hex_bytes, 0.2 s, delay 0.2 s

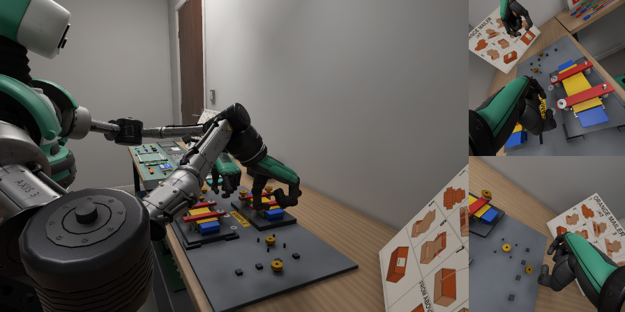R 90 254 559, 1 100 -1, 97 -1 25, 13, tips 17 27 106, 18 67 108, 6 44 74, -10 41 66, -21 39 59. L -41 325 817, -8 99 -7, -54 2 84, 14, tips 18 -26 107, 17 -67 108, 7 -44 74, -10 -40 66, -21 -39 60. Base. Camera 400, 0 23 97, 100 -1 0

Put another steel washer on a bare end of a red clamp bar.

800800800800800800DD58008008008008008008008008008008008008008008007A57FE9227D58129E7D96800800800800800800800800800800800800800800800800800800
